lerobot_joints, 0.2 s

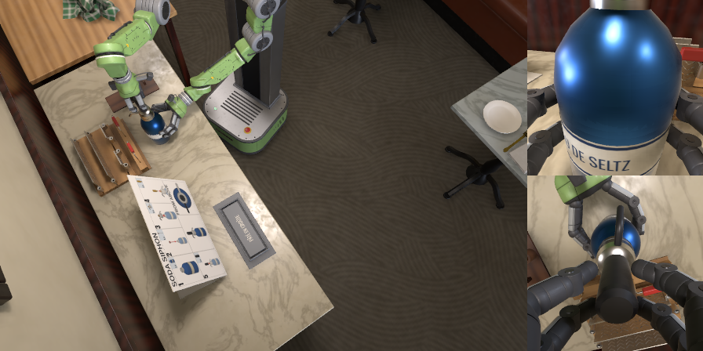R joints -24 44 11 61 112 157 81, 602 30 1078, 0 0 -100, 58 81 0, 27, tips 18 -21 147, 18 22 147, -18 22 147, -18 -22 147. L joints -24 1 -7 75 48 20 36, 595 34 887, 97 -17 -17, -17 -98 0, 82, tips 19 50 147, 18 -48 147, -18 -48 147, -18 50 147. Torso joints 827. Base. Camera 872 798 2180, -27 -20 -94, -60 80 0
{"right_j1.pos": -23.7, "right_j2.pos": 44.4, "right_j3.pos": 11.2, "right_j4.pos": 60.8, "right_j5.pos": 112.0, "right_j6.pos": 157.0, "right_j7.pos": 81.4, "right_grip.pos": 21, "right_thumb_x.pos": 18.3, "right_thumb_y.pos": -21.5, "right_thumb_z.pos": 146.8, "right_index_x.pos": 18.4, "right_index_y.pos": 21.5, "right_index_z.pos": 146.8, "right_middle_x.pos": -18.4, "right_middle_y.pos": 21.6, "right_middle_z.pos": 146.7, "right_ring_x.pos": -18.4, "right_ring_y.pos": -21.6, "right_ring_z.pos": 146.7, "left_j1.pos": -24.2, "left_j2.pos": 1.4, "left_j3.pos": -7.4, "left_j4.pos": 75.0, "left_j5.pos": 47.5, "left_j6.pos": 20.5, "left_j7.pos": 36.1, "left_grip.pos": 65, "left_thumb_x.pos": 18.8, "left_thumb_y.pos": 49.8, "left_thumb_z.pos": 147.0, "left_index_x.pos": 18.4, "left_index_y.pos": -48.5, "left_index_z.pos": 146.6, "left_middle_x.pos": -18.4, "left_middle_y.pos": -48.2, "left_middle_z.pos": 146.6, "left_ring_x.pos": -18.4, "left_ring_y.pos": 49.9, "left_ring_z.pos": 146.6, "t1.pos": 827.2, "forward.pos": 0.0, "left.pos": 0.0, "turn_left.pos": 0.0}

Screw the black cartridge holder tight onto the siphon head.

{"right_j1.pos": -23.6, "right_j2.pos": 42.7, "right_j3.pos": 15.6, "right_j4.pos": 57.2, "right_j5.pos": 114.2, "right_j6.pos": 154.5, "right_j7.pos": 56.6, "right_grip.pos": 22, "right_thumb_x.pos": 18.3, "right_thumb_y.pos": -21.9, "right_thumb_z.pos": 146.9, "right_index_x.pos": 18.4, "right_index_y.pos": 21.4, "right_index_z.pos": 146.9, "right_middle_x.pos": -18.4, "right_middle_y.pos": 21.9, "right_middle_z.pos": 146.8, "right_ring_x.pos": -18.4, "right_ring_y.pos": -21.4, "right_ring_z.pos": 146.7, "left_j1.pos": -24.1, "left_j2.pos": 1.4, "left_j3.pos": -7.4, "left_j4.pos": 75.1, "left_j5.pos": 47.6, "left_j6.pos": 20.4, "left_j7.pos": 36.2, "left_grip.pos": 53, "left_thumb_x.pos": 19.3, "left_thumb_y.pos": 27.9, "left_thumb_z.pos": 145.0, "left_index_x.pos": 17.4, "left_index_y.pos": -12.5, "left_index_z.pos": 140.6, "left_middle_x.pos": -19.4, "left_middle_y.pos": -13.3, "left_middle_z.pos": 140.6, "left_ring_x.pos": -19.4, "left_ring_y.pos": 10.9, "left_ring_z.pos": 140.6, "t1.pos": 827.3, "forward.pos": 0.0, "left.pos": 0.0, "turn_left.pos": 0.0}
